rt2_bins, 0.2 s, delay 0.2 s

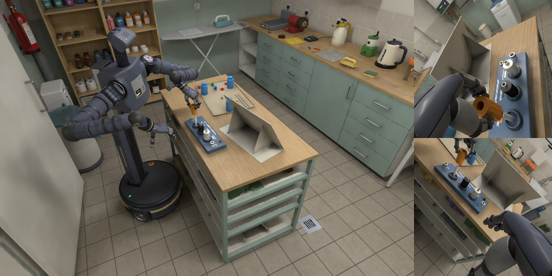R 432 -363 1093, 0 0 -100, 56 83 0, 96, tips 15 -12 123, 21 106 124, 4 106 125, -13 107 122, -28 104 102. L 452 60 1039, 9 3 -100, -97 23 -8, 32, tips 15 -23 124, 24 -69 126, 6 -70 125, -10 -43 56, -22 -42 51. Base. Camera 994 -1260 1930, -26 73 -63, 96 29 -5

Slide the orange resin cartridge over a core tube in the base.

0 128 128 128 128 128 128 0 128 128 128 128 128 128 128 128 128 128 128 128 128 128 128 125 126 121 138 114 128 209 128 128 128 128 128 128 128 128 128 128 128 128 128 128 128 128 128 128
